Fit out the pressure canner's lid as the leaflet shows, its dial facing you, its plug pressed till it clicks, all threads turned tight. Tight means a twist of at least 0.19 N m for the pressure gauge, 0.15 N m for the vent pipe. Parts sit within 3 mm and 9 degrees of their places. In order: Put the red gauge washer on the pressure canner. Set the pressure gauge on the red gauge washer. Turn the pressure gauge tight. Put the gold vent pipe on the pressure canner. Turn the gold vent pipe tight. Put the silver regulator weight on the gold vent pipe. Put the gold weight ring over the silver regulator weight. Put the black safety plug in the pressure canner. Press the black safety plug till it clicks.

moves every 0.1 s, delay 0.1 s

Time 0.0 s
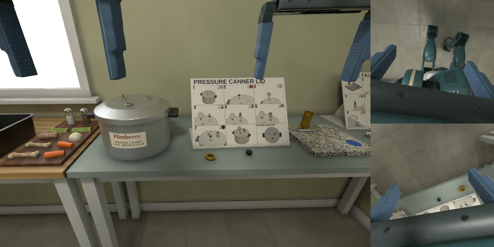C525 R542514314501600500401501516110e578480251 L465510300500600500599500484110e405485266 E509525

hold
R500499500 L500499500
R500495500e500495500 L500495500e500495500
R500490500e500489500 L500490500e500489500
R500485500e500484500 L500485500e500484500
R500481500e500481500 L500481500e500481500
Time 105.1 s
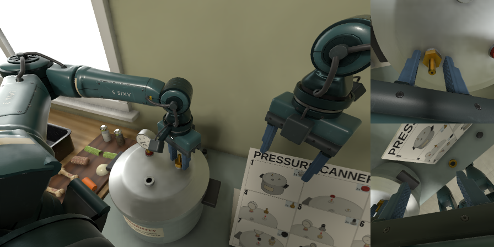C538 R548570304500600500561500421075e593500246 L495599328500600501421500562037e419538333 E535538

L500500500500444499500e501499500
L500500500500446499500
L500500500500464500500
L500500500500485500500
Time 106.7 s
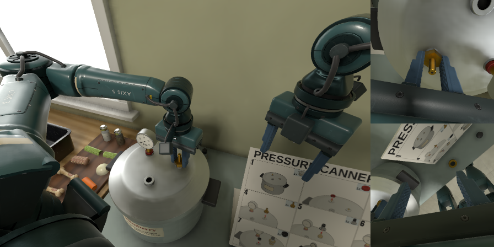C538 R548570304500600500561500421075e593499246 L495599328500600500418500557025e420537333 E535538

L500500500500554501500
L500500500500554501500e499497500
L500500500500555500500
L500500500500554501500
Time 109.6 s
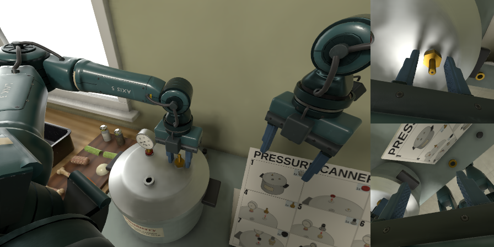C538 R548570304500600500561500421075e593500246 L495599328500600500594500466041e420533333 E535538

Le504482498
hold
hold
hold
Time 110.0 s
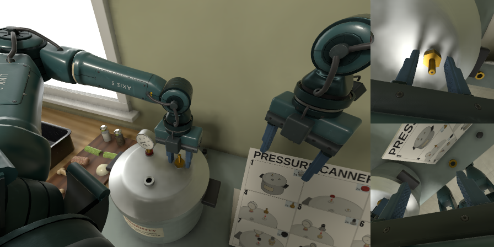C538 R548570304500600500561500421075e593499246 L495599328500600499594500466041e421526333 E535538

hold
L500489500501500500500
L501479501
L506478511500498500500
L512485524500495500505
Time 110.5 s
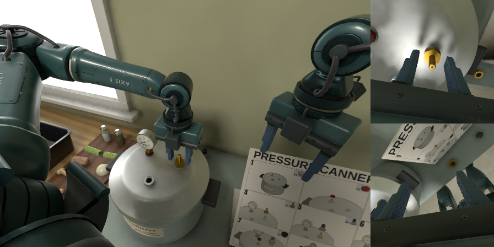C538 R548570304500600500561500421075e593499246 L495594329500600500594500466041e421524332 E535538

L519498536500493500500e520493507
L522510543500492500500e528497510
L523517546500491500500e531502511
L523519546500491500500
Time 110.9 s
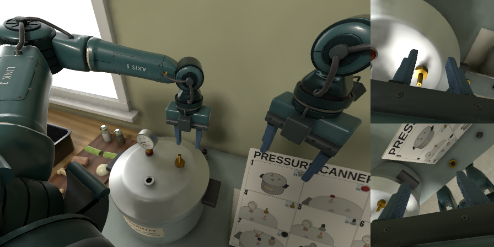C538 R548570304500600500561500421075e593500246 L503594345500600500597500477046e432523336 E535538

L523520546501491500500
L522522545501491500500
L521526543500491500500
L520530540500492500500
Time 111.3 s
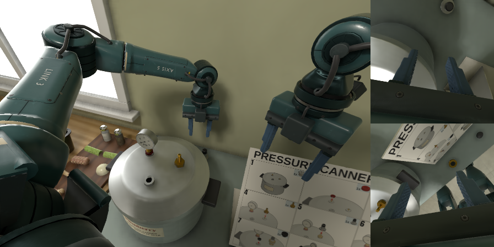C538 R548570304500600500561500421075e593499246 L513603365500600500600500491046e448529340 E535538

L517537533501494500500
L512543525501495500500
L506546514e523525501
L502544504
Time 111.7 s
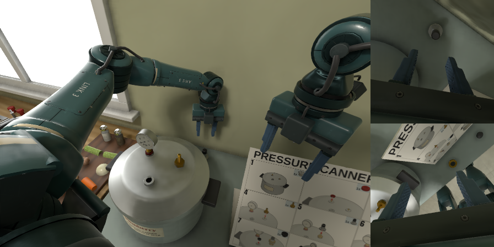C538 R548570304500600500561500421075e593499246 L520619378499600499600501500046e461540341 E535538

L500535500
L499524500
L500511500
L500503500
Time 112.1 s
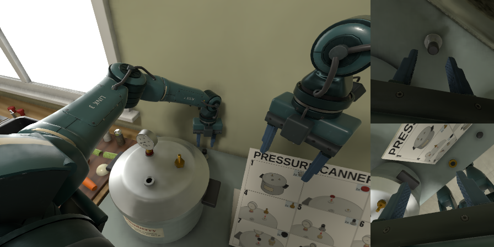C538 R548570304500600500561500421075e593500246 L520632378499600500600501500046e463546341 E535538

L500500500
hold
L500502500
L501509500
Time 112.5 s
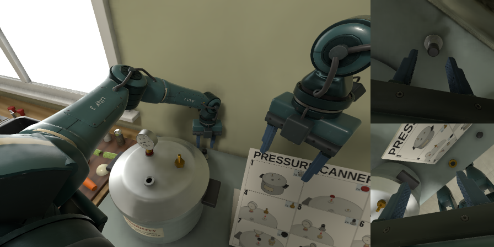C538 R548570304500600500561500421075e593500246 L520633378500600500600500500046e463546341 E535538

L502518500
L501525500
L500526500
L500521500
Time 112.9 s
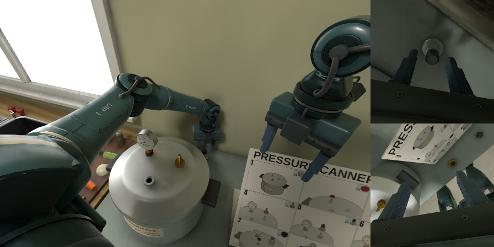C538 R548570304500600500561500421075e593499246 L521641378500600500600500500046e466551340 E535538

L500515500
L500508500
hold
hold
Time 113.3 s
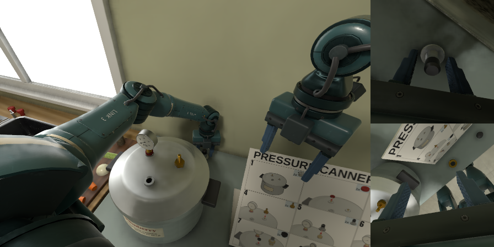C538 R548570304500600500561500421075e593500246 L521647378500600500600500500046e468556339 E535538

L500500500500500500470
hold
hold
hold
hold
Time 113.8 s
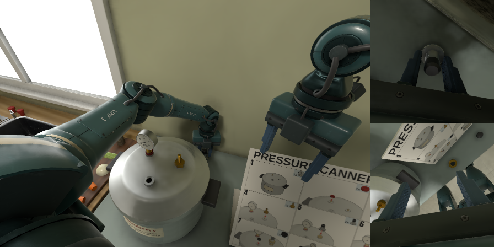C538 R548570304500600500561500421075e593500246 L521647378500600500600500500024e468556339 E535538

hold
hold
L500500500500500500492
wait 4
L500489500
L500477500
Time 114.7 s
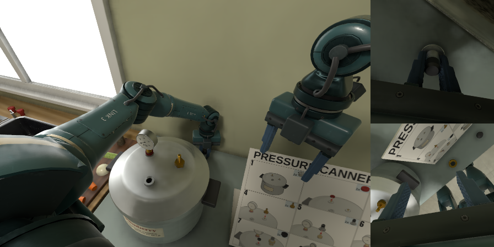C538 R548570304500600500561500421075e593500246 L521645378500600500600500500021e467554340 E535538

L500465501
L500457500
Re500500499 L499450498e486467503
L497447494
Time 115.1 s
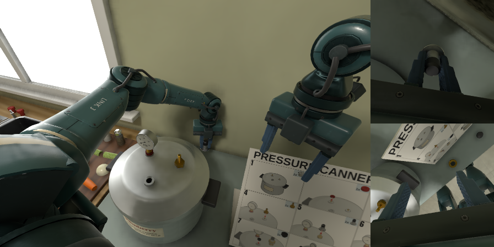C538 R548570304500600500561500421075e593499246 L521630378500600500600500500021e463547341 E535538

L493449487
L489451481
L485456475
L483459470500500499500
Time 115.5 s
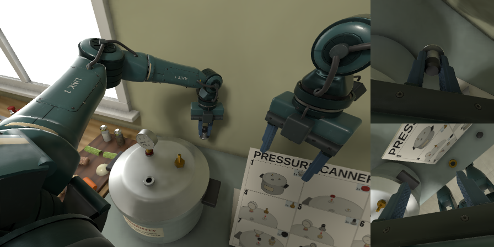C538 R548570304500600500561500421075e593499246 L517608371500600501600500500021e453532341 E535538

L481463466e466477491
L479465464
L478467462
L477470461
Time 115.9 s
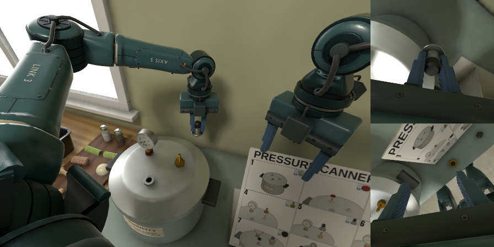C538 R548570304500600500561500421075e593499246 L508592356501600501600499500021e438522337 E535538

L477471460
L478473461e472493487
L480484466e477497489
L484497472e481501492
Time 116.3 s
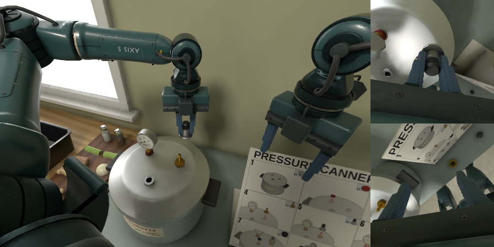C538 R548570304500600500561500421075e593499246 L497580338500600501600500499021e422519331 E535538

L491509484
L497515495
L500511500
hold
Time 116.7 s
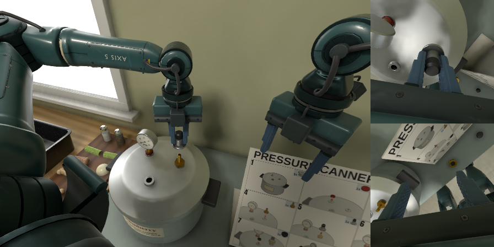C538 R548570304500600500561500421075e593499246 L494584334500600500600500500021e419520330 E535538

hold
L500500500
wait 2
L500500499
L500500497
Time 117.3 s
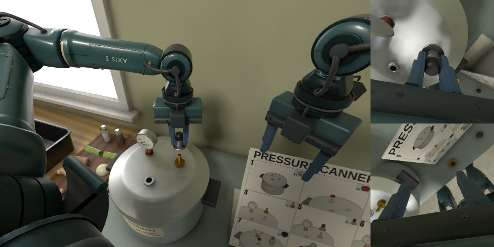C538 R548570304500600500561500421075e593499246 L494584334500600500600500500021e420521330 E535538

L501501495
L501501495
L500501495
L500501495
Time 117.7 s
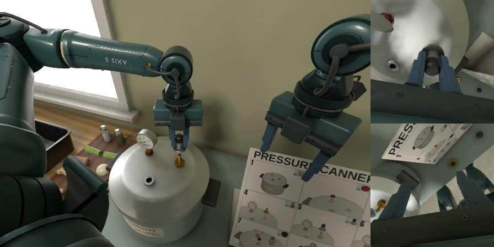C538 R548570304500600500561500421075e593499246 L495585332500600500600500500021e420521330 E535538

L500501494
L500501494
L500501495
L500502495
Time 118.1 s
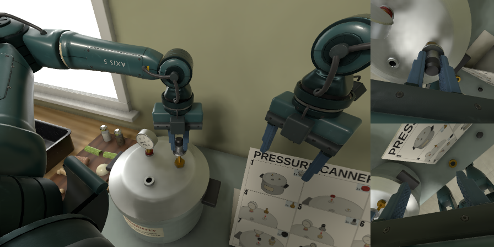C538 R548570304500600500561500421075e593499246 L495585329500600500600500500021e420521330 E535538

L500503496
L500504497
L500504498
L500505499
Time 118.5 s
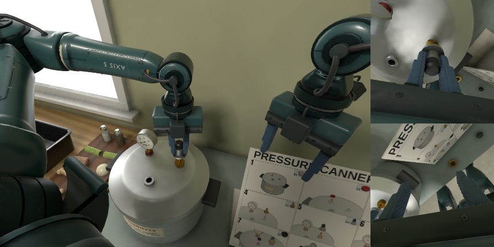C538 R548570304500600500561500421075e593499246 L495587328500600500600500500021e420521330 E535538

L500505500
L500505500
L500505500
L500505500
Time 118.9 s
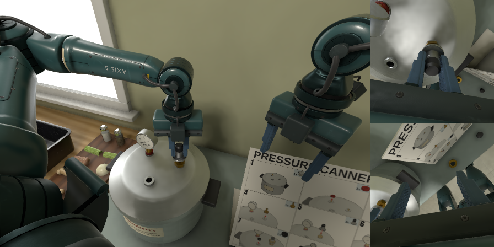C538 R548570304500600500561500421075e593499246 L495589328500600500600500500021e420522331 E535538

L500505500
L500505500
L500505500
L500505500
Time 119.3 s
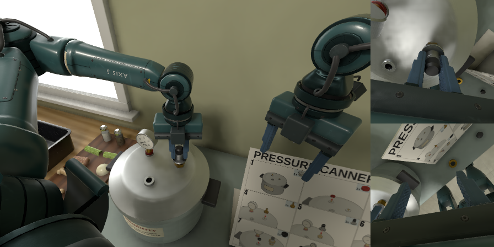C538 R548570304500600500561500421075e593499246 L495592328500600500600500500021e421523331 E535538

L500503499
hold
hold
L500501500500500500515
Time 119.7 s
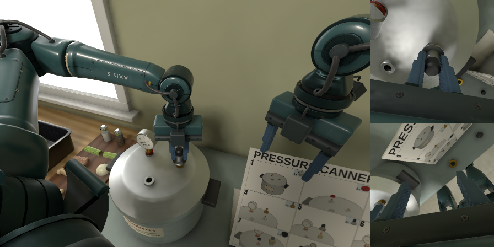C538 R548570304500600500561500421075e593499246 L495593328500600500600500500021e421523331 E535538

hold
hold
hold
hold
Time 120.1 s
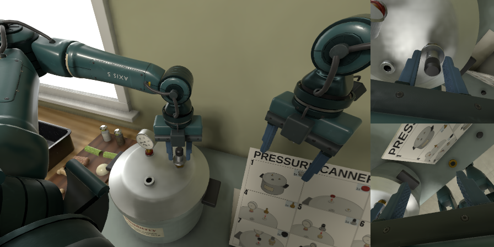C538 R548570304500600500561500421075e593499246 L495593328500600500600500500036e421523331 E535538

hold
L500491500
L500481500
L500472500e497489495
L500466500e497486494
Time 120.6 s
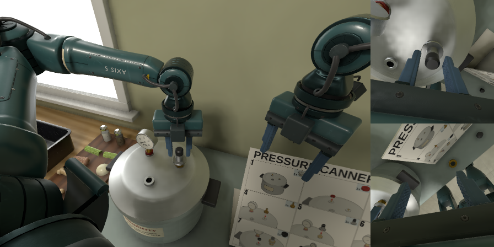C538 R548570304500600500561500421075e593499246 L495586328500600500600500500036e420521330 E535538

L500465500e498488495
L500468500e499490496
L500476500e500492497
L500484501e500495498
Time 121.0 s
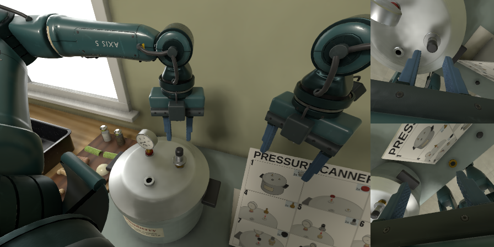C538 R548570304500600500561500421075e593499246 L495573328500600501600500499036e419517329 E535538

L500492501e500497499
hold
L500500500
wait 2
B499498501
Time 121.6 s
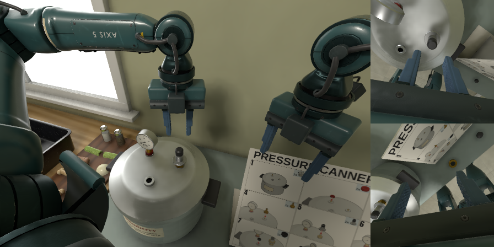C538 R548570304500600500561500421075e593499246 L495570328500600500600500499036e419516328 E535538

B498494502
B497489504
B496485505
B495481507
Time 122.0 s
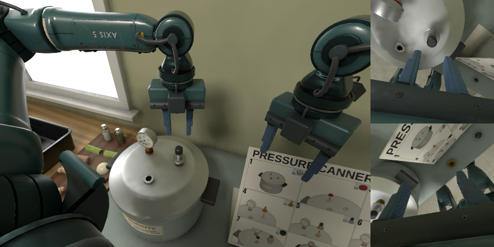C538 R548570304500600500561500421075e594499245 L495570328500600500600500499036e420516327 E535538

B494477508
B494474509
B493471510
B492469512
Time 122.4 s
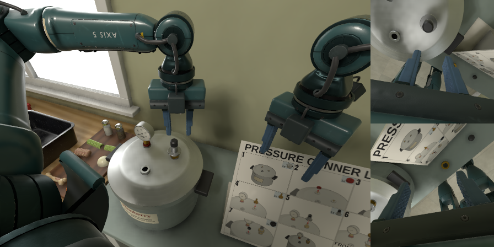C538 R548570304500600500561500421075e593499246 L495570328500600500600500499036e419516328 E535538

B491466513
B491464513
B490463513
B490463513
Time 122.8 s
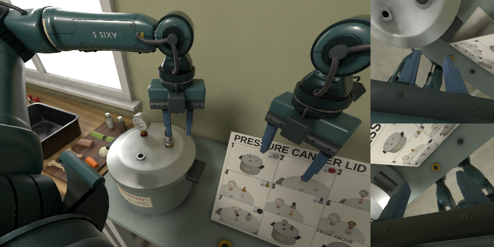C538 R548570304500600500561500421075e593499246 L495570328500600500600500499036e419516328 E535538

B490462513
B491463513
B491465513
B491466513
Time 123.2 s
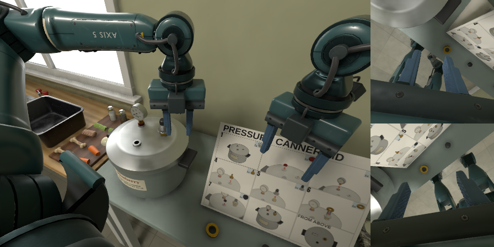C538 R548570304500600500561500421075e594499245 L495570328500600500600500499036e420516326 E535538

B492467512
B492469511
B493473510
B494476509
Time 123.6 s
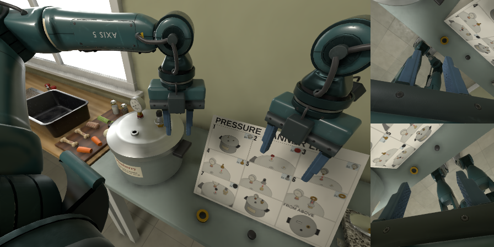C538 R548570304500600500561500421075e593499246 L495570328500600501600500499036e419516328 E535538

B494479507
B495483506
B497487505
B498491503
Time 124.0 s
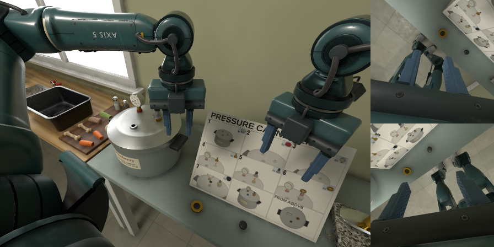C538 R548570304500600500561500421075e593499246 L495570328500600501600500499036e419516328 E535538

hold
hold
hold
hold
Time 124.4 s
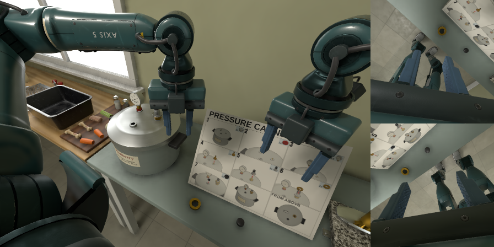C538 R548570304500600500561500421075e593499246 L495570328500600500600500499036e419516328 E535538

hold
L502501499500500500523
L508507496
L515514493
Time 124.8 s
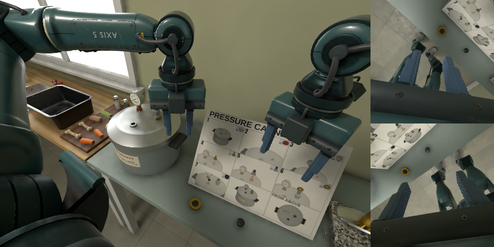C538 R548570304500600500561500421075e593499246 L495570328500600500600500500036e419516328 E535538

L520525491
L522536490
L519544491e527505512
L515548493e525509511
